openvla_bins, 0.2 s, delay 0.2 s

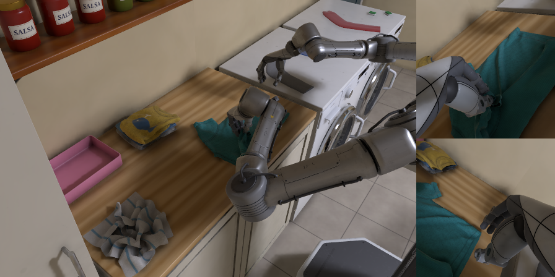R 246 -234 1439, -10 85 52, -87 -32 37, 39, tips 14 23 134, 25 78 136, 6 78 135, -12 79 132. L 133 -27 1304, 17 74 65, 52 50 -70, 0, tips 18 -49 132, 21 -63 136, 7 -60 135, -11 -54 131. Base. Camera 915, 0 -75 -67

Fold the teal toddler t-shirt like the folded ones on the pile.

128 128 128 128 128 128 97 128 128 128 128 128 128 128 128 128 128 128 128 122 131 134 118 118 110 0 128 128 128 128 128 128 128 128 128 128 128 128 128 128 128
